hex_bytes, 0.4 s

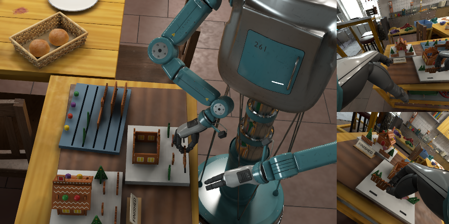R 177 1511 1196, -3 99 -13, -100 -3 -1, 2, tips 15 38 124, 21 54 125, 4 55 125. L 286 1382 985, -20 87 46, 92 1 39, 96, tips 15 12 123, 21 -106 124, 4 -106 125. Base. Camera 1624, 6 74 67, 100 -8 0

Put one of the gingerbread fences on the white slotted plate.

7F278D94A800800800FFF800800800800800800800800800800800800800800800000800800800800800800800800800800800800
